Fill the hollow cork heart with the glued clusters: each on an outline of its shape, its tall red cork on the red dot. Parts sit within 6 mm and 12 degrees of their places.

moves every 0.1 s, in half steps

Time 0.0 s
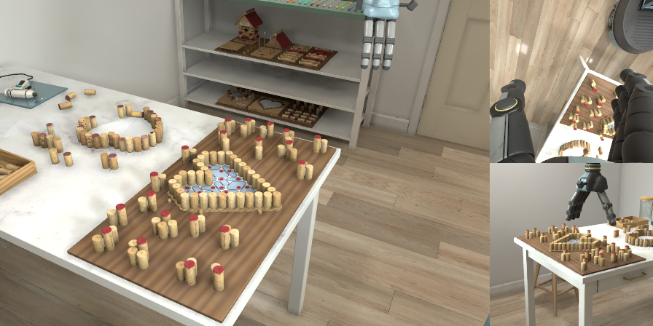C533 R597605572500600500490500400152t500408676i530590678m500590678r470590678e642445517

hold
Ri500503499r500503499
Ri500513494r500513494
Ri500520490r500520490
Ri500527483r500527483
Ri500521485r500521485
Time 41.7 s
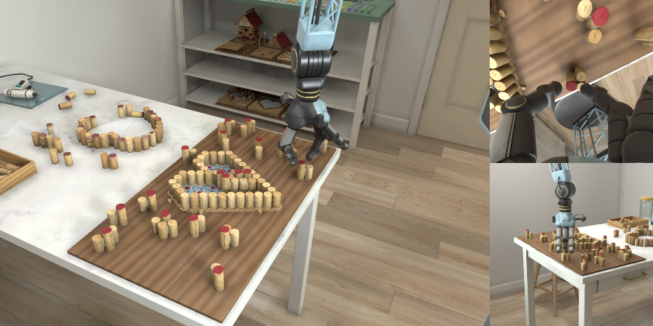C533 R544660509502600501587497550030t500472676i530623659m500526678r470624658e551482470

R500510500t500505500
Rt500505500m500495500
Rt500505500m500495500
Rt500502499m500497499r500500499
Rt500504498i500499500m500493497r500498502
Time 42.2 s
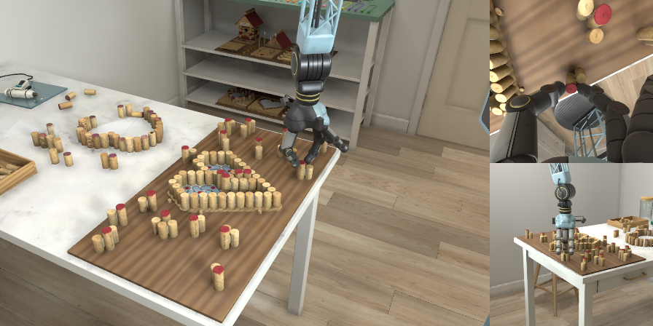C533 R544661509502600501587498550019t500478676i530622660m500520678r470624658e551483470

R500498500t500505498i500495504m500491497r500493506
R500482500t500506498i500492506r500492506
R500462500500498500500i500494505r500491507
R497438498500494500500i500496503r500493505
R493422495498486499500r500493505
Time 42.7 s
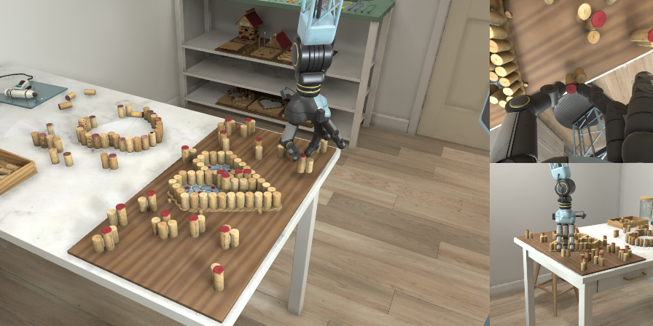C533 R543653509502600501585498552017t500478675i530610669m500519678r470612668e553477466

R483432490498466499500
R473454483500444500500i500498501e516464477
R467480481501428498500e514480490
R462494478501422498500
R460500477498420499500i500497502r500501499
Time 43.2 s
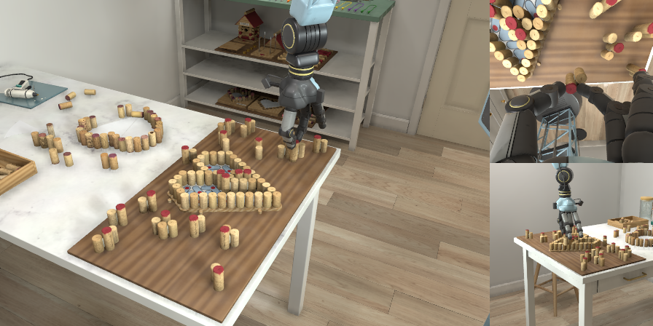C533 R536643505502600503547497588017t500478675i530608670m500519678r470607671e556468461

R460500477498420499500i500495503
R462500478500420500500i500496502r500499500
R460500477499420502500r500497502
R461500475499420502500i500498501r500495503
R462500478500420500500i500496502
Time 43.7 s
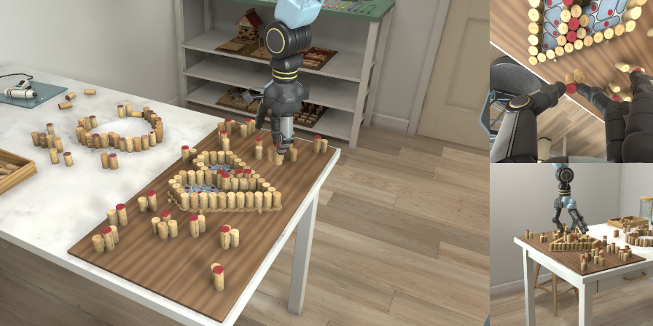C533 R525643499500600503472498596017t500478675i530603673m500519678r470605672e558468462

R460500477500420500500
R461500475500420500500
R462500478499422502500i500498501r500499501
R462498478499422502500
R462498478500420500500
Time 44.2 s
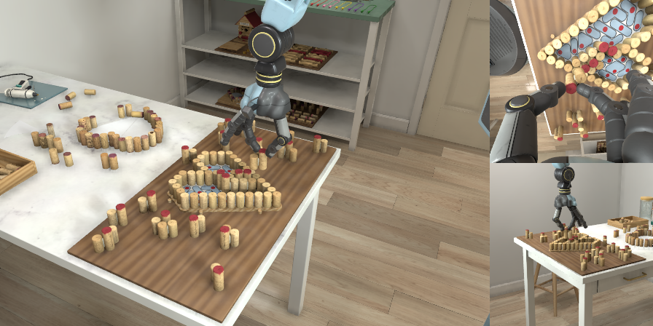C533 R514643492498600502413498550017t500478675i530599675m500519678r470602674e559469466

R462500478500420500500i500498500r500503498
R459500478500420500500
R461500479500422500500i500498501
R465500477499426502500i500498501r500500499
R470500481499434502500e512518531
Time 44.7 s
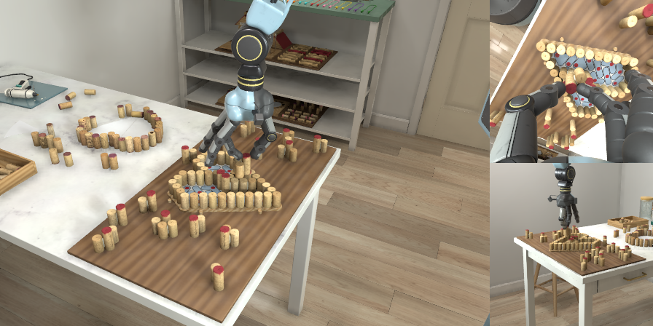C533 R504643487498600500401498483017t500478675i530596676m500519678r470605672e561473471

R479502488500456500500r500497502e508516523
R487504494500478500500r500494503e501512513
R495508497e497508505
R500508500499498502500r500498501
Rr500497501
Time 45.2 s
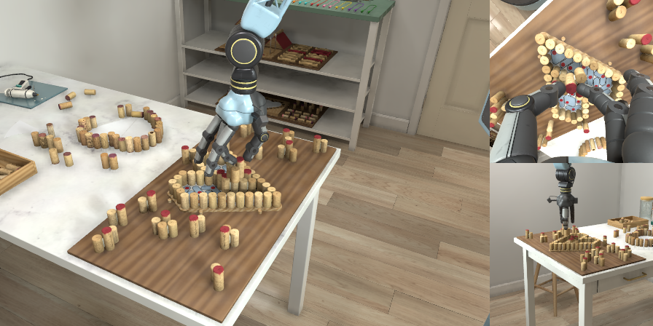C533 R501644484498600499410498455017t500478675i530595676m500519678r470598675e561476475

hold
hold
R498506499
R500512500
R500520500
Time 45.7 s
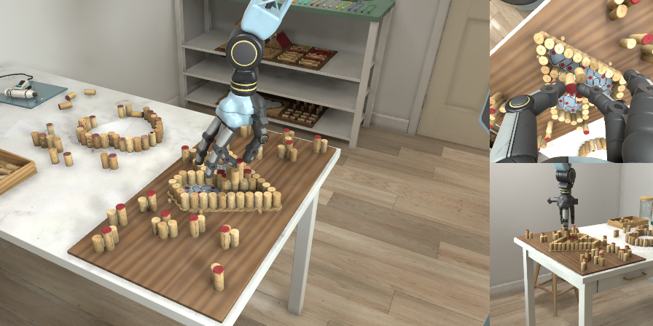C533 R500645484497600499410497456017t500478675i530595676m500519678r470595676e561477475

R501524498
R501526498
R500526500
R500528500
R502530501500502500500
